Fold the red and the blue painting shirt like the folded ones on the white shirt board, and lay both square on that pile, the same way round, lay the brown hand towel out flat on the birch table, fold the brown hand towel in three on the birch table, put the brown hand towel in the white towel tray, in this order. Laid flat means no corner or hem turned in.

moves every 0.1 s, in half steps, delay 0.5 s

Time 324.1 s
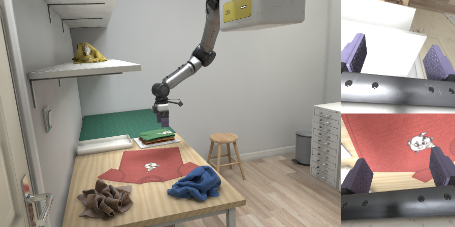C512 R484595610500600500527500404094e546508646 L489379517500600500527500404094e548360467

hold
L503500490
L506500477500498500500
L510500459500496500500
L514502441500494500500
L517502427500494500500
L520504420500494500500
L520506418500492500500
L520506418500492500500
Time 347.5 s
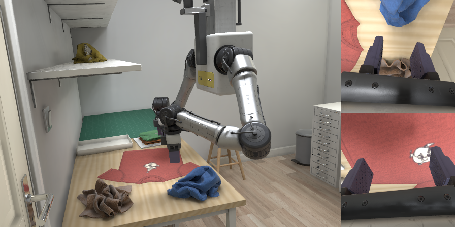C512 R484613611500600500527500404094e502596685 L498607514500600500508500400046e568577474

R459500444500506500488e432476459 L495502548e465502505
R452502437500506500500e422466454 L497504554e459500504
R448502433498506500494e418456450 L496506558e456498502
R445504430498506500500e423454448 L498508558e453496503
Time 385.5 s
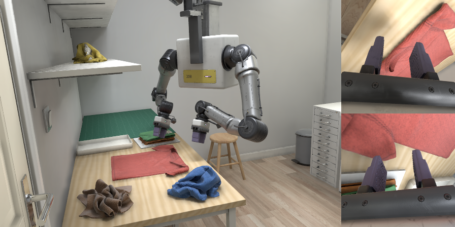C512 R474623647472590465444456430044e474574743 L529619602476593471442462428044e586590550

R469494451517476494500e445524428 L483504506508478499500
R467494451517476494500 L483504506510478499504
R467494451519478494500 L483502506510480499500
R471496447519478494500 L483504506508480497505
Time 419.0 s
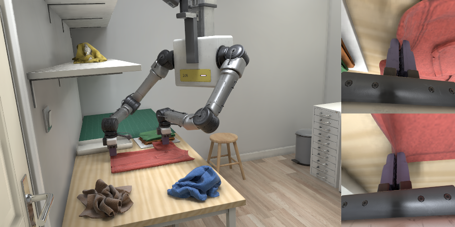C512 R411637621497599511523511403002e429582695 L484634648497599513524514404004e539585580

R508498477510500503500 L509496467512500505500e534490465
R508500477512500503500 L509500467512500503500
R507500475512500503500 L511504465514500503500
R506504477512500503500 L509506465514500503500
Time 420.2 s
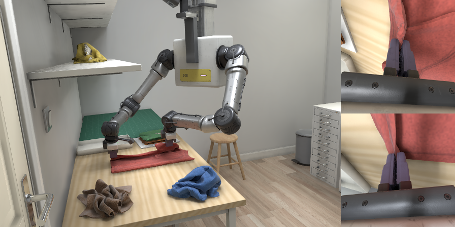C512 R415634606491593536521537410002e432580670 L490630626489590541521543412004e561581560

R502510498506500503500 L500516496506500503500
L500510500
L500504500502500500500
hold
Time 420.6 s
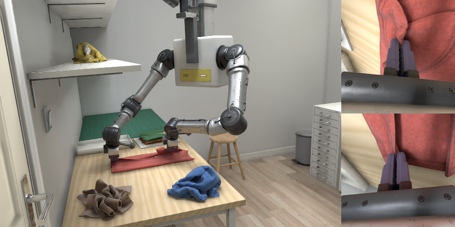C512 R416638603488589544521546413002e435580661 L491636621486585551520552417004e568582559

hold
L502498500500500500510
L502494500500500500507
L500494498
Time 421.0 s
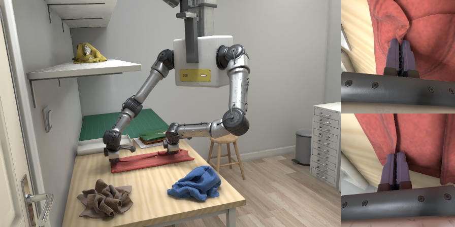C512 R416640602487587548520550416002e437579658 L491639620485582555519557420004e570583560

L500494498500500500509
L500494498
L500494498500500500517
L500494498
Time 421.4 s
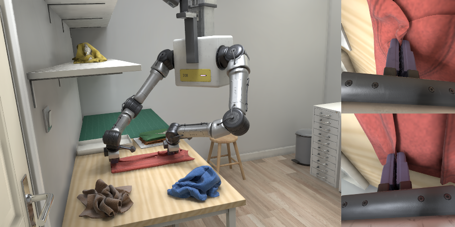C512 R416640602486587548520550416002e437579658 L492639620485582555519557420005e570583559

L500494496
hold
hold
hold
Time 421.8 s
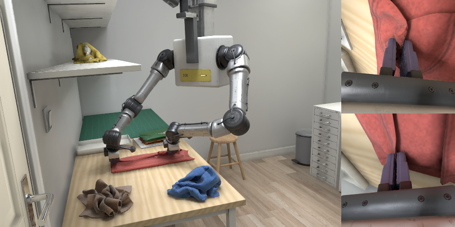C512 R416640602487587548520550416002e437579658 L492638620485582555519557420011e570583559

hold
hold
L503490492
L506480482500500500503
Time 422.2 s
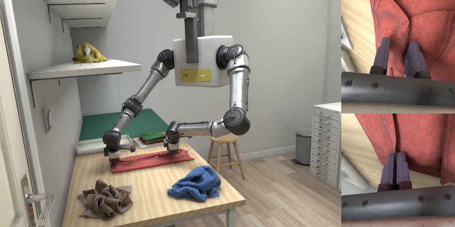C512 R416640602487587548520550416002e437579658 L492637619485582555519557420028e571583558

L507470475
L506466477498500500500
L505468488488500497500
L502472504478500494493
L496478520473502491500
L493480529471502491489
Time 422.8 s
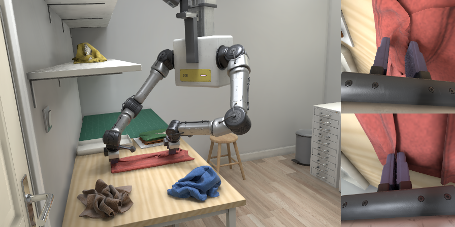C512 R416640602487587548520550416002e437579658 L493634617485582555519557420028e572581557

L493486533471500491500e439494512
L493492535469500491487
L490498539469500493500
L488504543471500493500
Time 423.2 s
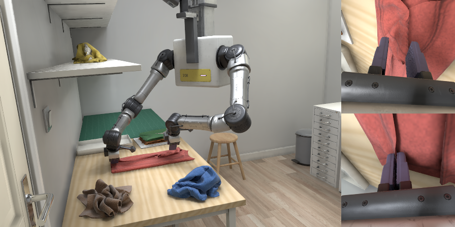C512 R416640602487587548520550416002e437579658 L493627615487588546520547414031e571578553

L486510545473500491500
L486512543477500492497
L488510537480500494500
L491508527486500497500
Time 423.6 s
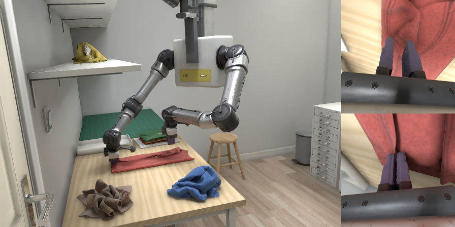C512 R416640602486587548520550416002e437580658 L492625623494597524522525406017e557577556

L495506514
L500502504498500500500
hold
hold
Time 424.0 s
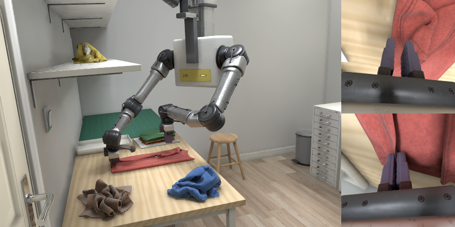C512 R416640602486587548520550416002e437579658 L489627633499600505523505403014e543578567

L498506498
L496512496
L494518495
L495522493
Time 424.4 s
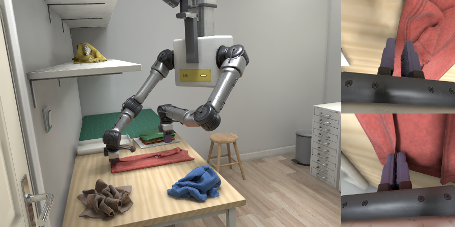C512 R416640602487587548520550416002e437579658 L488628635500600500523500403014e539579571

L495526493
L497528492
L497532492502500500500
L499532490
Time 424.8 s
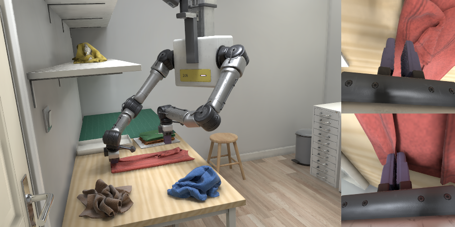C512 R416640602487587548520550416002e437579658 L487629635500600500523500403014e539579571

L501524488
L501516486
L504510478e508494485
L507504471
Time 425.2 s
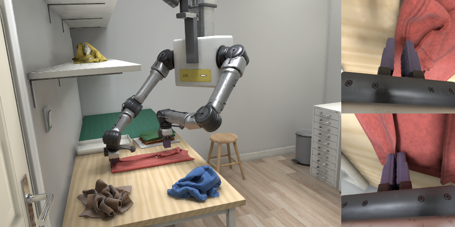C512 R416640602487587548520550416002e437579658 L486635633500600500523500403014e540581572

L509500467
L509500467
L509502467
L509502469
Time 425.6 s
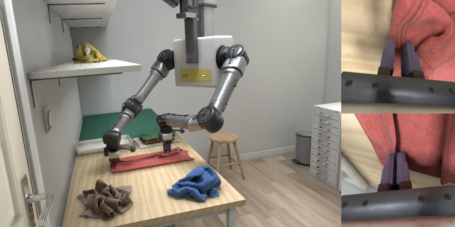C512 R416640602487587548520550416002e437579658 L486640630500600501523501403014e542582572

L509500469
L509500469
L509500467
L509498469
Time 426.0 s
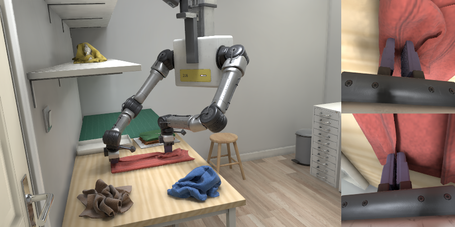C512 R416640602487587548520550416002e437580658 L488641623500600501523501403014e545580567

L509498471
L509496473
L513490473
L515484473500500500503e514482475
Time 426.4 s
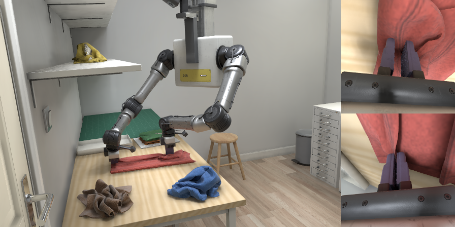C512 R416640602487587548520550416002e437580658 L490641616500600501523501403014e549578562

L516482481
L513480493500500500510
L512478501
L512476505500500500507
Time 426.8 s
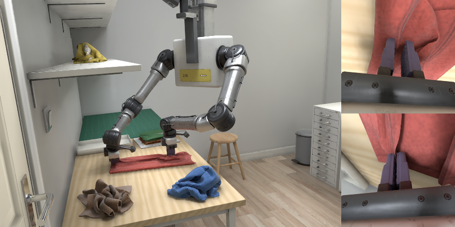C512 R416640603487587548520550416002e437580658 L492640610500600501523501403014e553577558

L512474505
L513474507500500500506
L513476511
L513478513
